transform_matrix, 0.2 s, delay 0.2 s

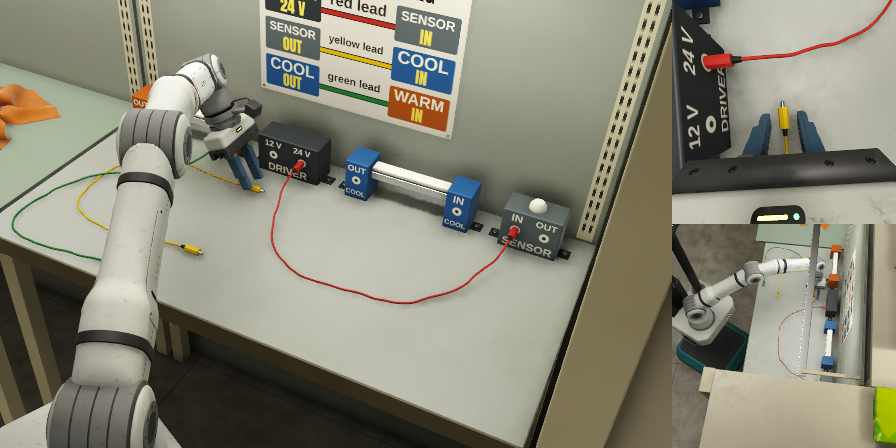R 582 451 30, 18 -39 -90, -91 -41 0, 32. Camera -120 -626 917, 52 60 -61, 78 -63 4
matrix: 0.374 -0.910 0.181 0.582 -0.821 -0.415 -0.393 0.451 0.432 -0.001 -0.902 0.030; gripper: 0.032

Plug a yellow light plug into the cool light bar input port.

matrix: 0.374 -0.910 0.181 0.582 -0.822 -0.415 -0.391 0.451 0.431 -0.003 -0.902 0.018
